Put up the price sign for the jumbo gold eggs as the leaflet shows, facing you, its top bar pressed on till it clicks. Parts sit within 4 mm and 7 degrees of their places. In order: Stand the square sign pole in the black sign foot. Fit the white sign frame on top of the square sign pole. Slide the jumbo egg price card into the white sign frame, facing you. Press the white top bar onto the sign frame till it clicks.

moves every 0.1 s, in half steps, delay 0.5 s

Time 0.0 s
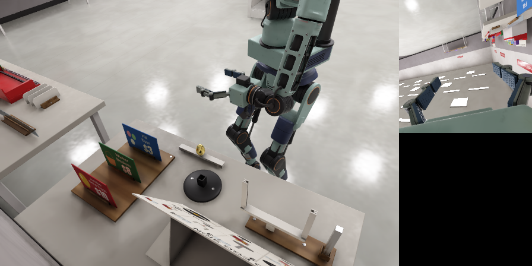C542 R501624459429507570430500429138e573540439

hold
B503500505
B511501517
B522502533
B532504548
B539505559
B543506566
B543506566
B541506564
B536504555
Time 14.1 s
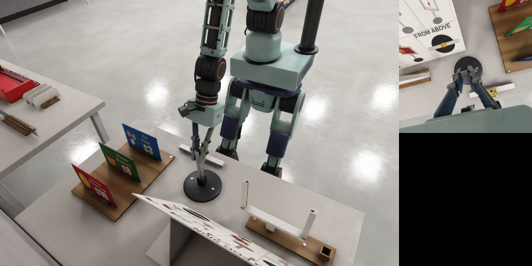C542 R488652391481594471416499555015e523508446

R500512500
R500510500
R500510500
R500510500
R500508500
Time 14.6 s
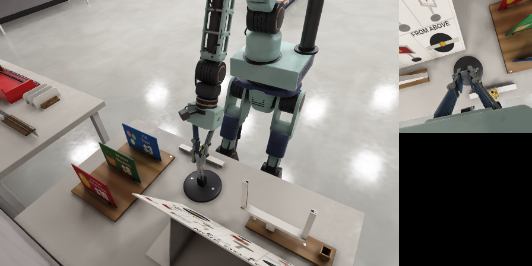C542 R488655391481594471416499555015e522510444

R500506500
hold
hold
R500500504500502500500
R503500508499504498513
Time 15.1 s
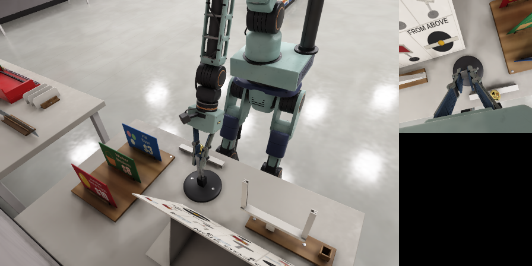C542 R488658391481594471416499555015e521512442

hold
hold
hold
R500498500501500502522
R502488503
R506474506
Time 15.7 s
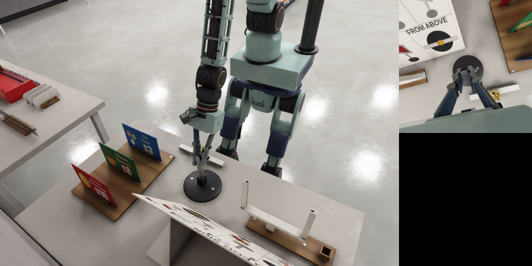C542 R488659392481594471417500556023e520512442

R509454511500498500500
R513440513
R515438509
R518444498502498499500
R527460483
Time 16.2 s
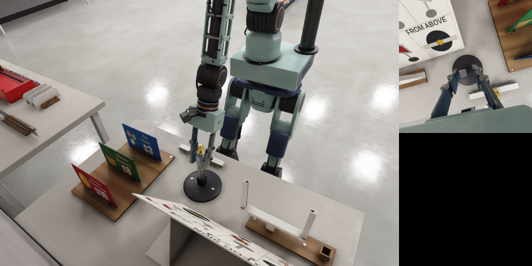C542 R488657393480594472417500556050e523510444

R538474467502500499500
R557486448
R573490436502502499500
R580496432503502498500
R579498430
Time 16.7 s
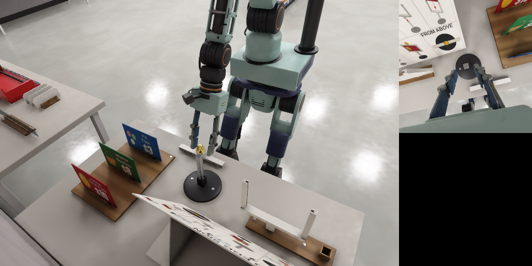C542 R492641394481594471416500555050e532501455

R570500435501500497500
R561502446
R545506458
R530510469
R513516480
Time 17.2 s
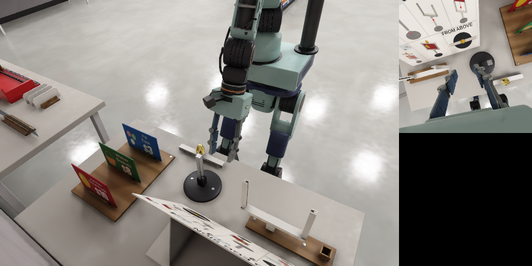C542 R508638381482595474417499556050e544502448

R501518490
R498512497
R500504500
hold
hold
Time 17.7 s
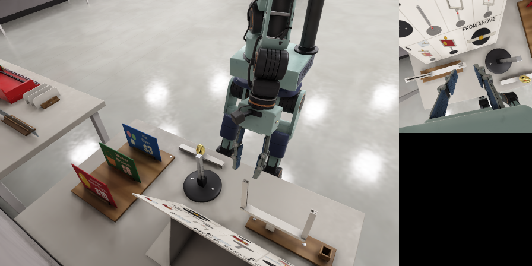C542 R524640367482595474417500556050e552507439

hold
hold
hold
R498510497
R496522493502498499486
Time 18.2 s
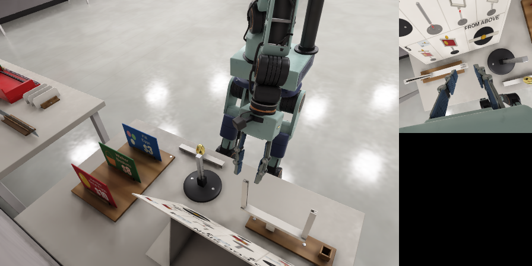C542 R524642366483595474417500556050e552508438

R493536488
R492546486501498502500
R493548485501498502500
R493542488
R492532491
R497524495
R501512497
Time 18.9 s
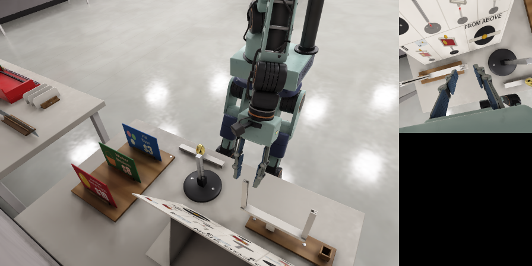C542 R522648364483595475416500555038e551513432

R500504500
hold
R500500500500498500464
hold
R500500500500500500500
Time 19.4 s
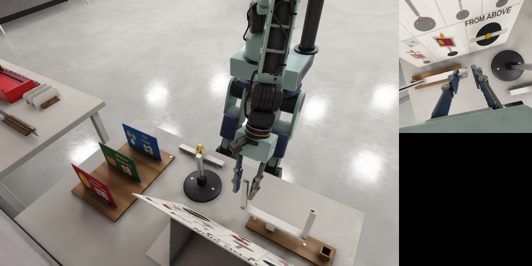C542 R521657362483595475416499554036e549518426

hold
hold
hold
hold
hold
hold
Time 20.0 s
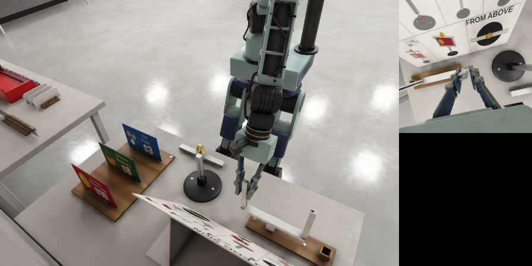C542 R521658361483595475416499554015e549518426

hold
R500488500
R498472501
R498452501
R493440504
R482440516
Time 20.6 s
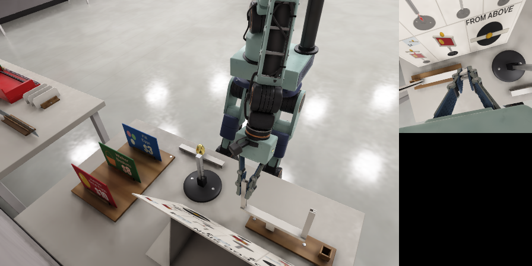C542 R521658361483595475416499554014e549518426

R468442529
R451446542
R437448553
R430452558
R427454561
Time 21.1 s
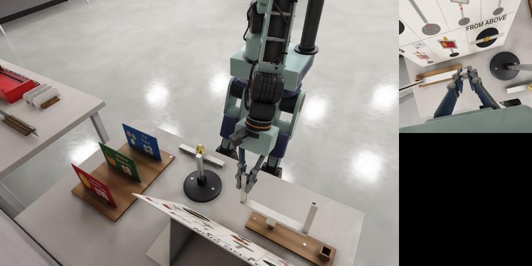C542 R520647362483595475416499554014e549511434

R429456560500502500500
R427454561
R427454561
R428456559
R428456559
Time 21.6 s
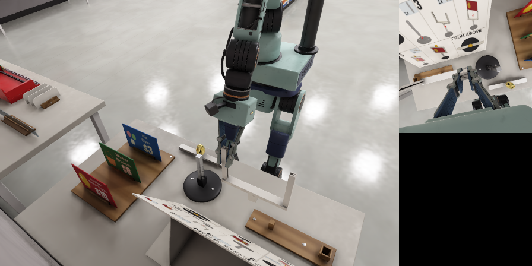C542 R504632375483595475416499554014e540502451

R430456558
R437464553500502500500
R446472545
R461486531
R473498521
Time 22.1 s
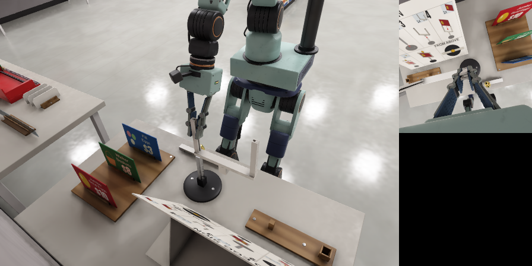C542 R484620392483595474416500554014e536497466

R486512511
R495518503
R500512500
hold
hold
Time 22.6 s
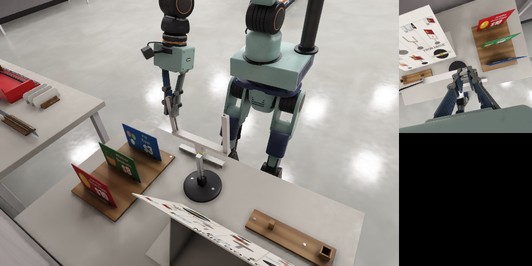C542 R469612404483595475416500555014e534496471

hold
hold
hold
hold
R500502500
